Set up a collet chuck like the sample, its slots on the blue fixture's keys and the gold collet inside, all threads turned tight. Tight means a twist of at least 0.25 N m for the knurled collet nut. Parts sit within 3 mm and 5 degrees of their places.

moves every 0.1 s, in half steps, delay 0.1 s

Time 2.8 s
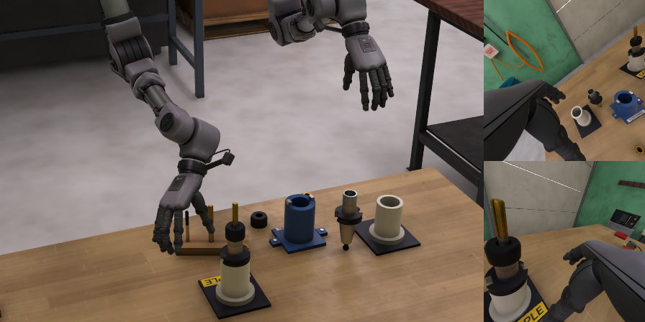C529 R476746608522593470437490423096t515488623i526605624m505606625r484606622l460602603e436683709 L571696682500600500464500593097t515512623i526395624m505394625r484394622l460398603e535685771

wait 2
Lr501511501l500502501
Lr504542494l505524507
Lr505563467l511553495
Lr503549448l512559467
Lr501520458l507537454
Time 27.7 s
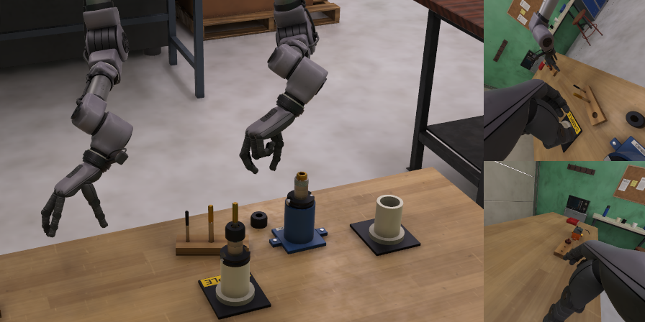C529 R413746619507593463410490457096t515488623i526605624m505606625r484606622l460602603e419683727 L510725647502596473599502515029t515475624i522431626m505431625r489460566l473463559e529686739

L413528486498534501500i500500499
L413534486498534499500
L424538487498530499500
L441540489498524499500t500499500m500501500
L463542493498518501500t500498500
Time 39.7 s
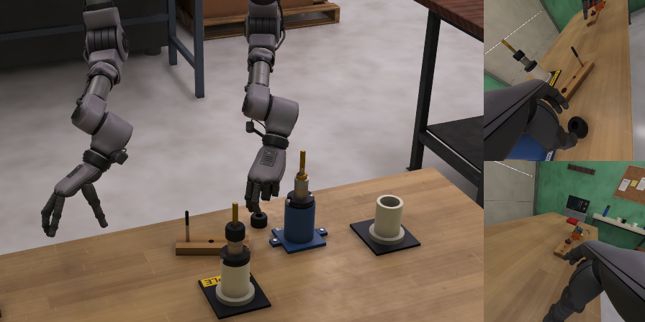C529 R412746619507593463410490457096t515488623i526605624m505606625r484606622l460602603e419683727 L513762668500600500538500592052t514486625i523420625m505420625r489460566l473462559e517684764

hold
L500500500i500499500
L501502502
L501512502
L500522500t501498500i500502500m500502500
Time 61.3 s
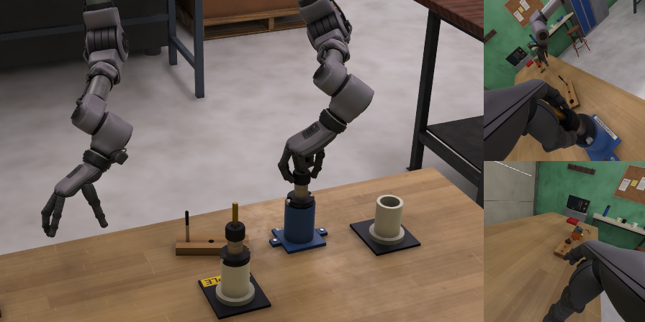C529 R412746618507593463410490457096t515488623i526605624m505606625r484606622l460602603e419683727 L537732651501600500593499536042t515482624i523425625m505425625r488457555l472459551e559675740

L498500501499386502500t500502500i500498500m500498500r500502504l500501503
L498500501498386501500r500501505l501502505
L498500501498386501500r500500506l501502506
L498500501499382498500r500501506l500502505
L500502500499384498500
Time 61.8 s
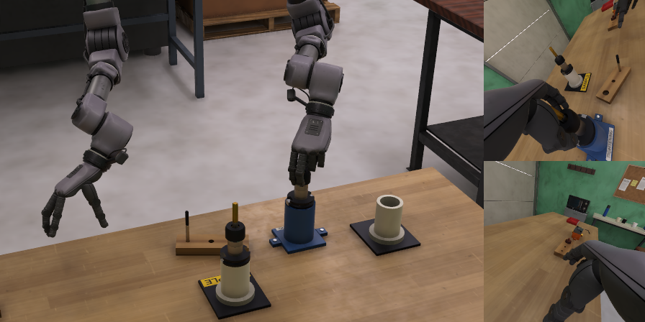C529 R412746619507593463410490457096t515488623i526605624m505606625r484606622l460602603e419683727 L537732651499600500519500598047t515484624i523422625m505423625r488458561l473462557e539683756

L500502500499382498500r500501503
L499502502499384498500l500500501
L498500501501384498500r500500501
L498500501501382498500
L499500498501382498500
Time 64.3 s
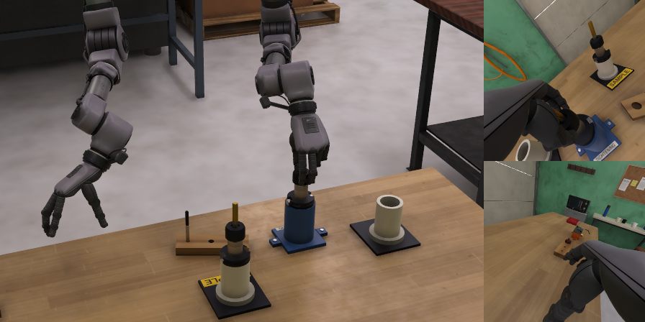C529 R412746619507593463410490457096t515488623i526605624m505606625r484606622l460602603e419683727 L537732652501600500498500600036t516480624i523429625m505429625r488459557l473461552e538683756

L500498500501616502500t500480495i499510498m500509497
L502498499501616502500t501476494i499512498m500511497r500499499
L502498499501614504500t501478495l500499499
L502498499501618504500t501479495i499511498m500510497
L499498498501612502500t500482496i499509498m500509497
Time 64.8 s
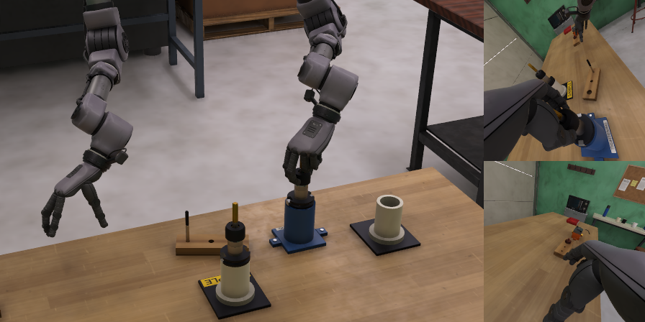C529 R412746619507593463410490457096t515488623i526605624m505606625r484606622l460602603e419683727 L537732652501600500584499553035t516478624i523429626m505429625r488457556l472460551e559675740

L499498498501600502500t500486497i499508498m500507498
L499498498501584502500t500489498i500506499m500505499
L499498498501560502500t500490498i500505499
L499498498502534499500t499491499m500504499
L499498498502518499500t499492499i500505499
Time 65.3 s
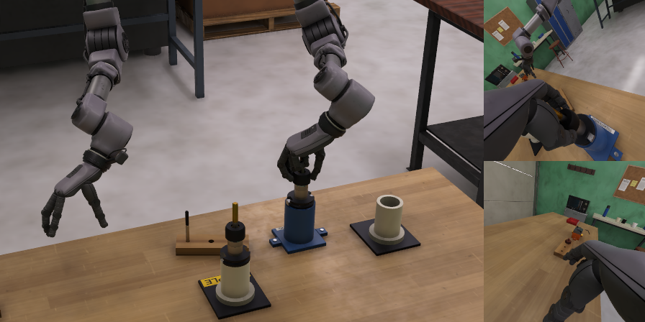C529 R412746619507593463410490457096t515488623i526605624m505606625r484606622l460602603e419683727 L537732652500600499599500485036t516479624i523428626m505429626r488457556l472459551e552677723

hold
Li500504499
Lt499494499m500503499l500501501
Lt499495499i500503499m500502499r500500501
L500498500500498500500t500498500i500501500m500501500r500500501
L500498500500494500500t500501500i500500501m500499500r500500499l500499499
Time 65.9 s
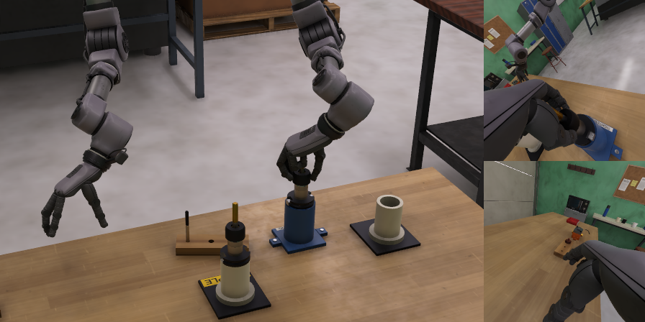C529 R412746619507593463410490457096t515488623i526605624m505606625r484606622l460602603e419683727 L537732652500600500598500480037t515480625i523428625m505428625r488457557l472460552e551677722

L500500500500488500500i500499500r500500499
L499500498500478500500t500501500m500499500
L500500500500458500500i500499500m500499500
L501502502500436500500t500503500i500497500m500497500
L501502502500412500500t500504500i500495500m500495500r500501503l500501503
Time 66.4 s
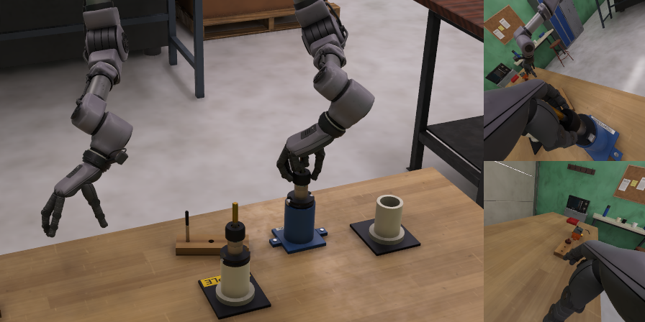C529 R412746618507593463410490457096t515488623i526605624m505606625r484606622l460602603e419683727 L537732651500600500600500504041t515481625i523426626m505427626r488457556l472459551e556676730

L500502500498396501500t500503500r500501505l500501504
L501500502498386501500i500498500r500501505l500501504
L499500502498386501500r500501505l500501504
L498500501498384501500r500501505l500501504
L498500499498384501500r500501504l500501503
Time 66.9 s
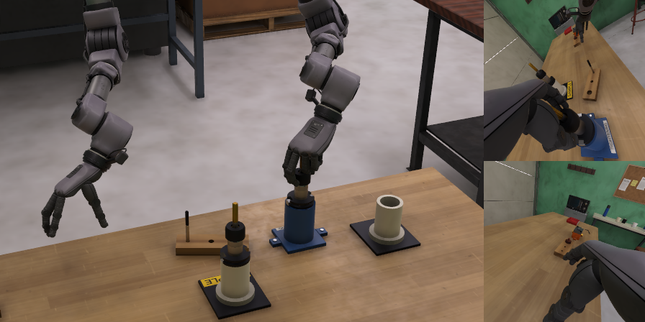C529 R412746619507593463410490457096t515488623i526605624m505606625r484606622l460602603e419683727 L537732652500600501556499583048t515485625i523422626m505422626r489459563l473461556e551679752

L498500501498384499500t500499500l500501502
L498500501499384498500
L498502501499382498500l500501501
L500500500501384498500
L498500501501384498500
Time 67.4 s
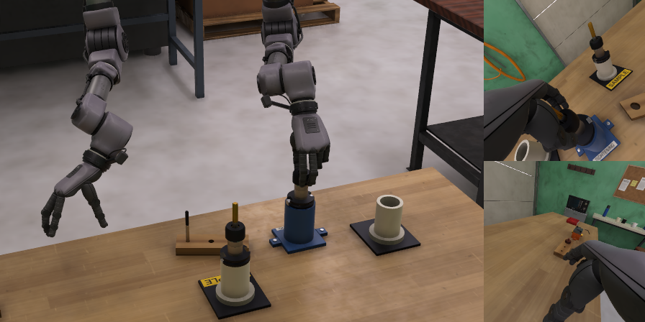C529 R412746619507593463410490457096t515488623i526605624m505606625r484606622l460602603e419683727 L537732652499600500459500591048t515484625i523422626m505422626r489459566l473462559e519686754

L500500500501382498500
L499500498501384498500
L499500498501386498500
L498500499501398498500
L498498501503418497500t500498500i500502500m500502500
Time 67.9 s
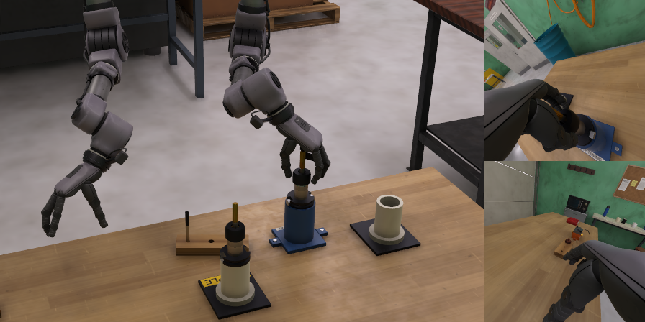C529 R412746618507593463410490457096t515488623i526605624m505606625r484606622l460602603e419683727 L537732651499600499401499514048t515484625i523422626m505422626r489459566l473463560e505686735

L501498502504444499500t500495500i499506500m500506500
L501500502502466499500t500495500
Lt500498500i500502500m500502500
L500500500502498499500t500488498i500505499m500505498r500500499l500500499
L500500500502512499500t502475493i499512497m500511496r500500497l500500498
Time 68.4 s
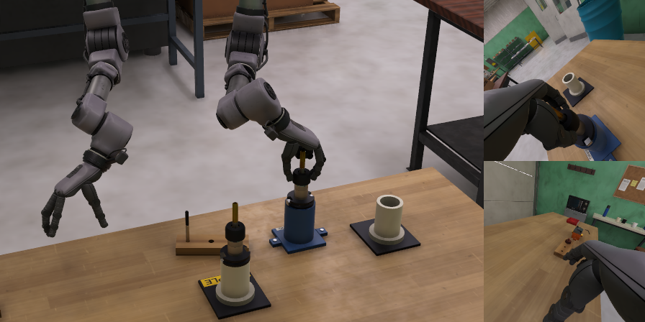C529 R412746618507593463410490457096t515488623i526605624m505606625r484606622l460602603e419683727 L537732652500600500403500478039t515480625i523427626m505427626r489459566l473463559e505685727

L500500500500524500500t503468490i499516496m500515495l500500497
L500498500500544500500t503473492i499514497m500512496r500500497
L502498499500564500500t502476493r500500497l500500498
L502500499500588500500t502480495i499511498m500509498l500500498
L502500499498604501500t501485496i499508498m500507498r500500497l500500498
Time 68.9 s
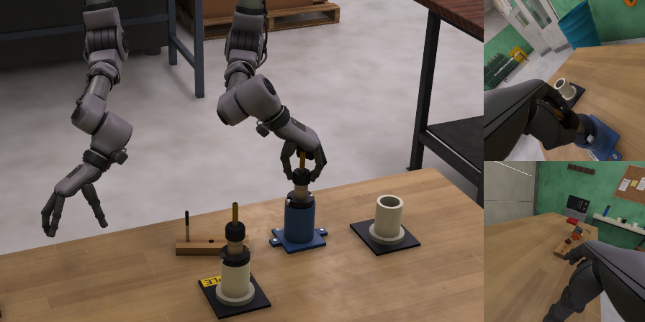C529 R412746619507593463410490457096t515488623i526605624m505606625r484606622l460602603e419683727 L537732652500600501401500514034t515478624i523428625m505429625r489459561l473463556e505687739

L500500500498614501500t501489498i500506499m500505499l500500498
L500500500498616501500t501492498i500505499m500503499r500499497l500499498
L500498500498616501500t501493499i500504500l500499498
L500498500498614501500m500502500
L500500500501616502500t500489498i500506499m500504499r500499499l500499499
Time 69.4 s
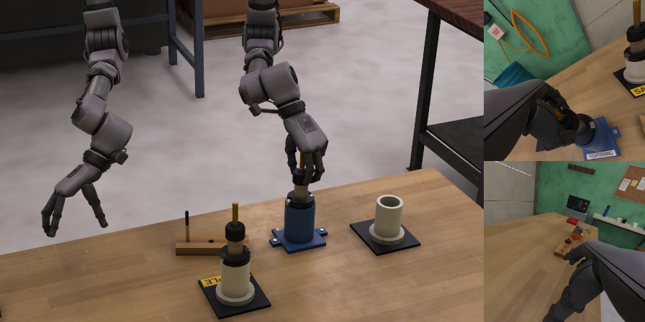C529 R412746619507593463410490457096t515488623i526605624m505606625r484606622l460602603e419683727 L537732652501600500459500591036t515479624i523428626m505429625r488459557l473462553e524686756

L499500498501616502500t500488498
L500500500501614502500t500490498r500499499l500499499
L500498500501616502500i500505499m500503499l500499499
L500500500501616504500t500491498
L500500500503614503500
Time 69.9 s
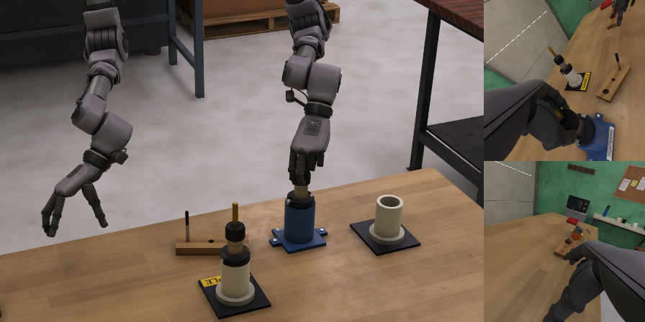C529 R412746619507593463410490457096t515488623i526605624m505606625r484606622l460602603e419683727 L537732652502600500557499582036t515479624i523428626m505429625r488457556l472460551e555677749

L500498500502614501500t501490498
L500498500502614501500t501487498i499507499m500505499
L500498500503600503500t501485497i499508498m500506498
L500498500503582503500
L498498501502556501500t500487497m500505498
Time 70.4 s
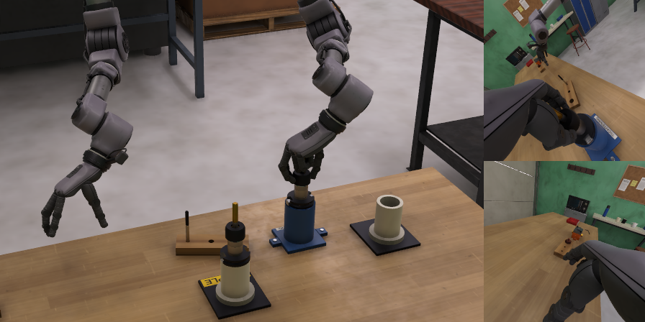C529 R412746618507593463410490457096t515488623i526605624m505606625r484606622l460602603e419683727 L537732651500600499600500502035t516478624i523428625m505429625r488457556l472460551e554676727

L500498500502536499500t500488498i500507499m500505499
L500498500502518499500
hold
hold
Lt500490498i500505499m500504499
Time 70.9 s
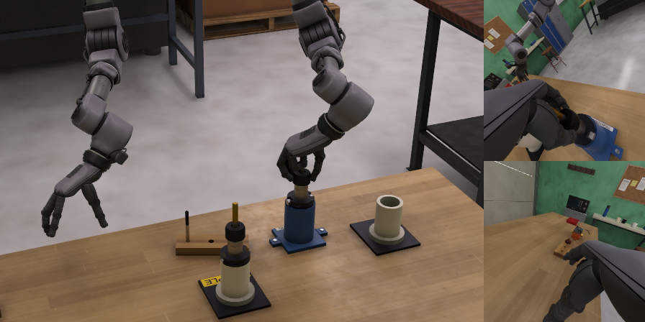C529 R412746619507593463410490457096t515488623i526605624m505606625r484606622l460602603e419683727 L537732652500600500598500480035t515478624i523428626m505429625r488457556l472460551e551677722

Lt500493499i500504499m500502499
L500498500500498500500t500498500i500501500m500501500
L500498500500496500500t500501500i500499500m500499500
L500500500500488500500
L500500500500476500500i500499500m500499500
L500500500500456500500t500501500i500499500m500499500
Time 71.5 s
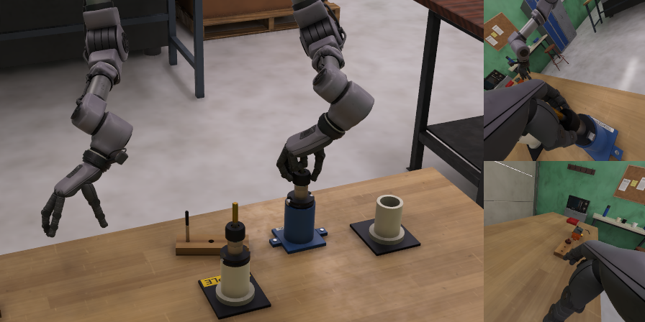C529 R412746618507593463410490457096t515488623i526605624m505606625r484606622l460602603e419683727 L537732651500600500599500489039t515481625i523426626m505428626r488457556l472460551e553676725

L501500502500436500500t500503500i500497500m500497500
L501502502500412500500t500505500i500495500m500495500r500501503l500501502
L501502502500396500500i500497500r500502506l500501504
L498502501498388501500t500501500r500503507l500501504
L498500501498384501500r500501505l500501505
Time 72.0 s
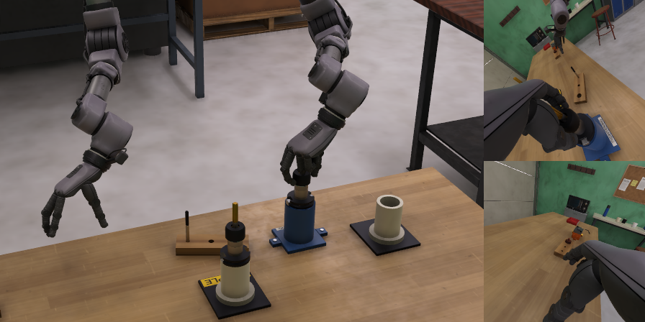C529 R413746619507593463410490457096t515488623i526605624m505606625r484606622l460602603e419683727 L537732652501600501579499562048t515485625i523422626m505423626r489460562l473461555e558676744

L498500501498384501500r500500504l500501504
L498500501498384501500l500501503
L498500501498384499500r500500502
L500500500499384498500l500500501
L500500500499384498500
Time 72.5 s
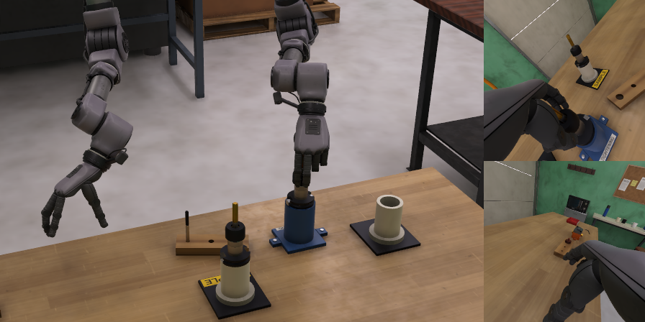C529 R412746619507593463410490457096t515488623i526605624m505606625r484606622l460602603e419683727 L537732652499600500498500600047t515484625i523422626m505422626r489460566l473463559e539683756

L499500498499384498500
L498500499501384498500
L498500499501386498500
L500500500501386498500
L500500500501386498500
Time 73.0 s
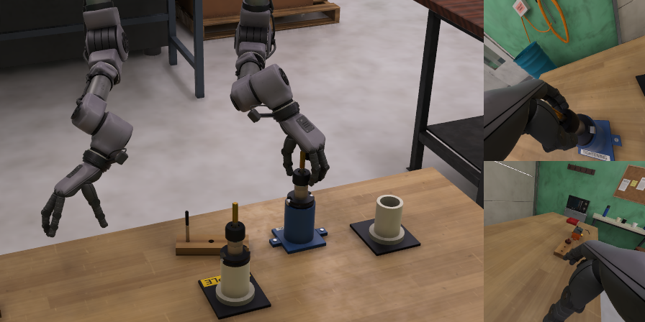C529 R412746619507593463410490457096t515488623i526605624m505606625r484606622l460602603e419683727 L537732652498600499409499541047t515484625i523422626m505422626r489460566l473462559e508687744

L499498498503400497500
L498498499503416497500t500498500i500502500m500502500
L498498501501444498500t500494500i499505500m500506500
L501500502502466499500i499506500
L501500502502482499500t500498500i500502500m500501500
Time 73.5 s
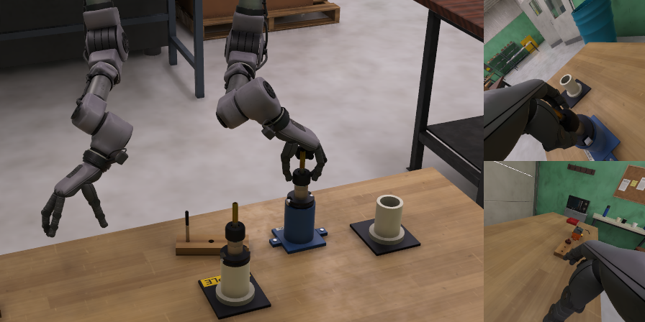C529 R412746619507593463410490457096t515488623i526605624m505606625r484606622l460602603e419683727 L537732652500600499402500479039t515480625i523427626m505427626r489460566l473462559e505685728

Lt501490498i500505499m500505498r500500499l500500499
Lt502477494i499511497m500510496r500500497l500500497
L500500500t503470491i499515496m500514495
Lt502475493i499513497m500511497r500500497l500500498
L500500500500502500500i499513497r500500497l500500498
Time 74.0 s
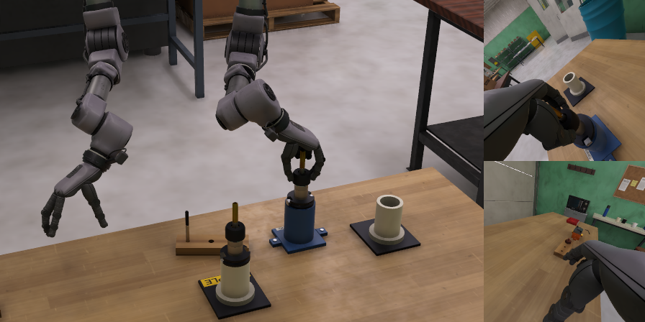C529 R412746618507593463410490457096t515488623i526605624m505606625r484606622l460602603e419683727 L537732652500600500403500476034t515478624i523428625m505429625r489460563l473462556e505685727

L500500500500506500500t502478494i499512497m500510497l500500498
L500500500500514500500t502482496i499509498m500508498r500500497l500500498
L500500500500524500500t502485497i499508499m500506499l500499498
L500500500500544500500t501488498i499507499m500505499r500499497l500499498
L500500500500564500500t501490498i500506499m500505499l500499498
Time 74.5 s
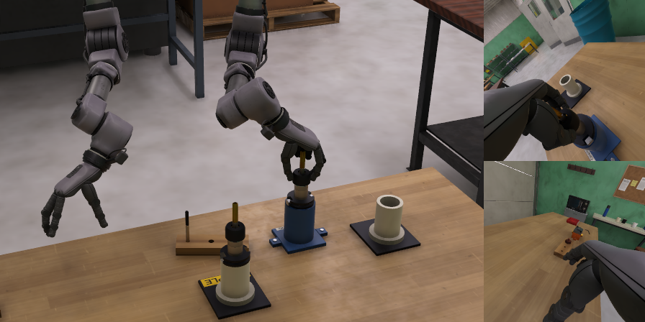C529 R412746618507593463410490457096t515488623i526605624m505606625r484606622l460602603e419683727 L537732652500600500400500495035t515478624i523428625m505429625r488459559l473461553e504686732

L500500500501584502500t501492498i500505499m500504499r500499498l500499498
L500500500501598502500t501493499i500504499m500503499r500499499
L500500500498604501500t500493499r500499499
L500500500498608501500t500489498i500506499m500504499
L500500500498608501500t501485497i499508499m500506499l500499500
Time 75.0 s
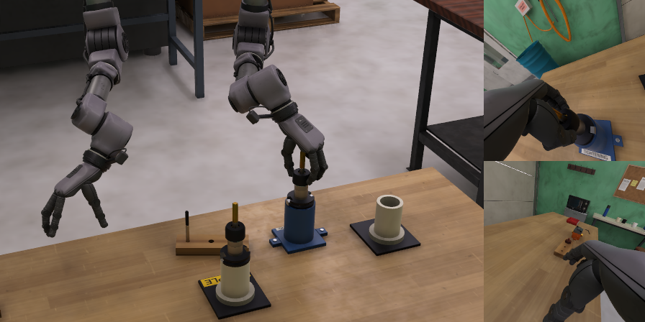C529 R412746619507593463410490457096t515488623i526605624m505606625r484606622l460602603e419683727 L537732652500600501431500572036t515479624i523428625m505429625r488458556l472461551e513687750

L500500500498608501500m500507498
L500500500498610501500t501485497m500506498
L500500500501610502500t501487497m500505498
L500500500501606502500t500489498i500506499m500504499r500499499
L500500500501608502500t498490498
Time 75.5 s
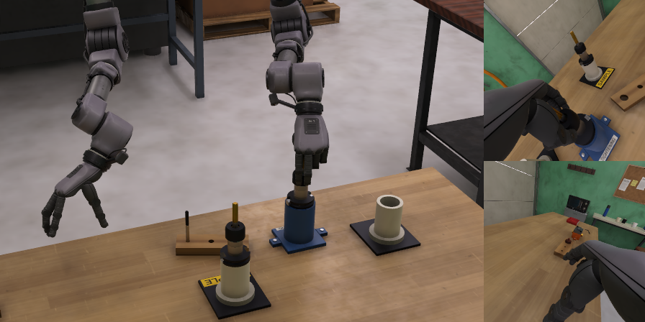C529 R412746619507593463410490457096t515488623i526605624m505606625r484606622l460602603e419683727 L537732652501600500519500598035t516478624i523428626m505429625r488457556l472460551e541682756

L500500500501612502500t499491498i500505499m500503499
L500500500502606501500
L500498500502596501500t498491498
L503498497501580502500t496487497i500507498m500507498r500501501
L505498497500564500500t496474493i499513497m500513496r500501502l500501501
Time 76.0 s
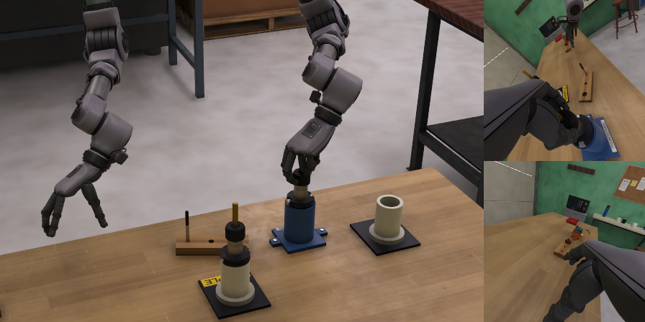C529 R412746619507593463410490457096t515488623i526605624m505606625r484606622l460602603e419683727 L536732652500600500587500549034t520478624i523429625m505428625r488457556l472460551e559675742

L505498495500550500500t497460484i499519494m500520492
L503498495502542499500t496460483i498520494m500521491
L503498495502540499500m500522491r500499499l500499499
L502498493502536499500t494461483
L502498493500534500500
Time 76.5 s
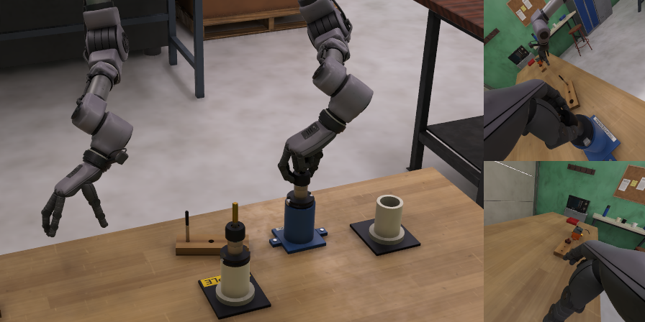C529 R412746619507593463410490457096t515488623i526605624m505606625r484606622l460602603e419683727 L537732652500600500599500517031t522475624i523430625m505428625r488457557l472460552e558676734

L500498492500530500500
L500498492500524500500t491462483
L500498492501516498500
hold
Lt489462483
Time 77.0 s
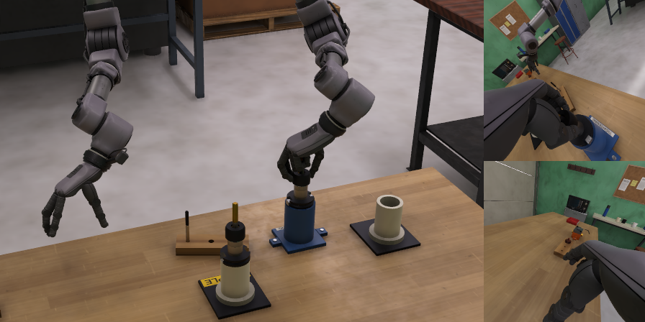C529 R412746619507593463410490457096t515488623i526605624m505606625r484606622l460602603e419683727 L537732652500600500600500499031t522475624i523430625m505429625r488457556l472459551e555676728

L500498494500504500500
hold
hold
L500498492500512500500
L500498492500522500500t491461483i499519494
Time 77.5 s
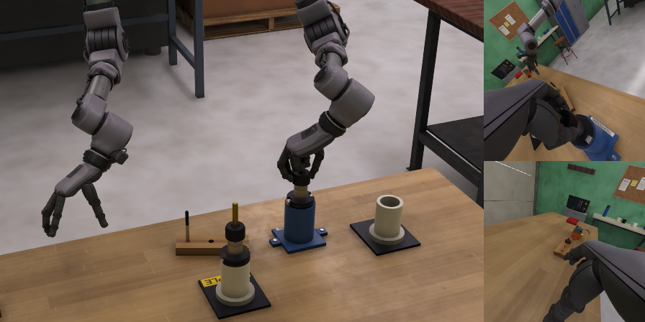C529 R412746619507593463410490457096t515488623i526605624m505606625r484606622l460602603e419683727 L537732652500600500600500497032t519476624i523430625m505429625r488457556l472459551e555676727

L500498494500524500500
L498498494500520500500
L498498494500514500500
Lt490461483i499520494
hold
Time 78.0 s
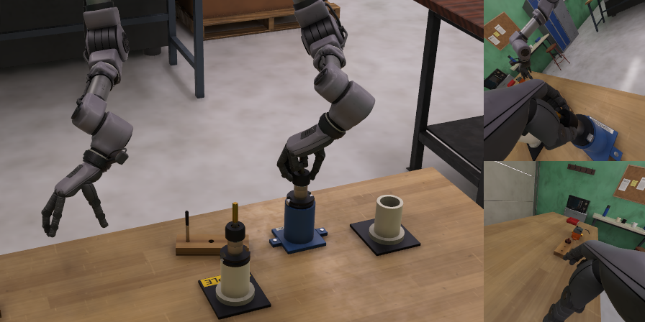C529 R412746619507593463410490457096t515488623i526605624m505606625r484606622l460602603e419683727 L537732652499600500599501486032t518476624i523429625m505429625r488457556l472459551e553676724

hold
Lt495479494i500510498m500511497
Lt501500500i500500501m500501500
Lt501500500i500499500m500499500
Lt500500499
Lt499499499i500500499
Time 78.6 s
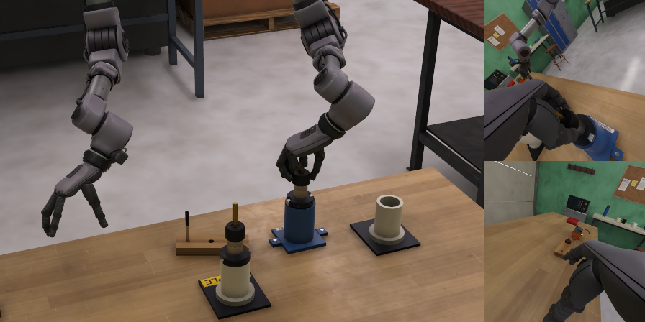C529 R412746619507593463410490457096t515488623i526605624m505606625r484606622l460602603e419683727 L537732652499600499599501484037t519479624i523427626m505427625r488457556l472459551e552676724

L499498498501502498500t499500500i500499500m500499500
Lt498503500i500496500m500495500
Lt497507500i501492500m500493500r500502504l500502504
Lt496507500i501495500m500495500r500503507l500501504
Lt498503500i500498500m500499500l500501504
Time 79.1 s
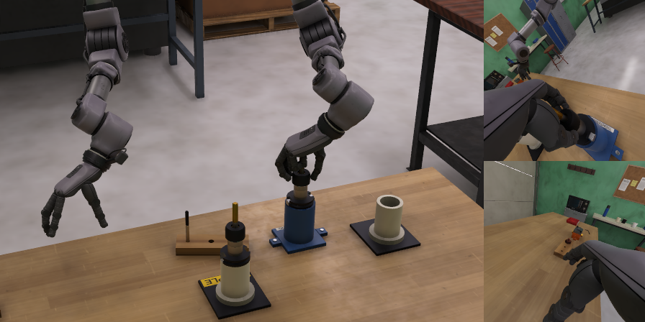C529 R412746618507593463410490457096t515488623i526605624m505606625r484606622l460602603e419683727 L537732651500600500599500483048t517484624i523421625m505422625r488458558l472461553e552677723

L502492499500494500500r500501505l500501504
L502478499500484500500r500500503l500501504
L502460501500472500500t500501500i500499500m500498500l500501503
L501444502500462500500r500500501
L500432500500454500500t500503500i500497500m500496500r500500501
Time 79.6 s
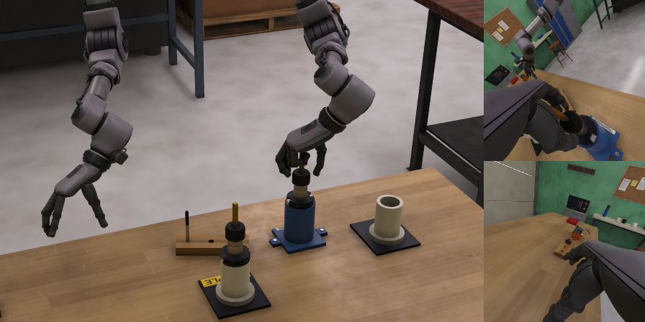C529 R412746618507593463410490457096t515488623i526605624m505606625r484606622l460602603e419683727 L537726651500600500600500497051t515486624i523420625m505420625r489460565l473462559e559674729

L500428500501452502500
L500424506499462502500t500503500i500497500
L498420515494480500500t500503500i500497500m500497500
L493432535487494497500
L488454563478500495500t500504500i500497500m500497500
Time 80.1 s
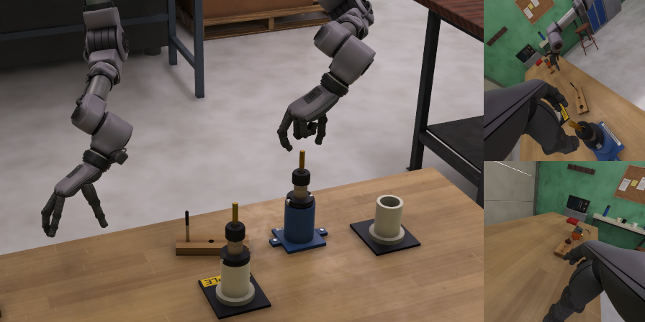C529 R412746618507593463410490457096t515488623i526605624m505606625r484606622l460602603e419683727 L537707653501600497596500527059t515490624i524416625m505416625r489460566l473462559e577660739

L486474574474500495500t500503500
L487484559479500497500t500503500i500498500m500498500
L488490534485502500500
L493496514i500499500
hold
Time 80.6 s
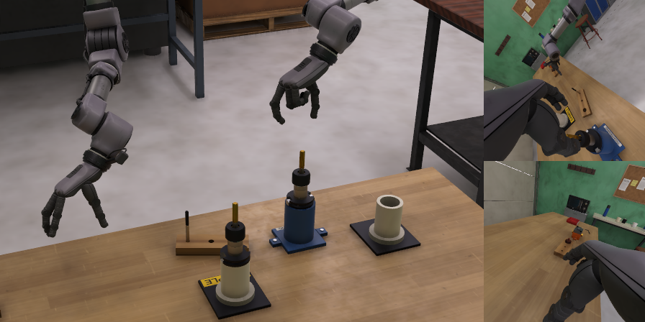C529 R412746618507593463410490457096t515488623i526605624m505606625r484606622l460602603e419683727 L533701666505598480596500527066t515494624i524413625m505413625r489460566l473462559e595633748

hold
hold
hold
hold
hold
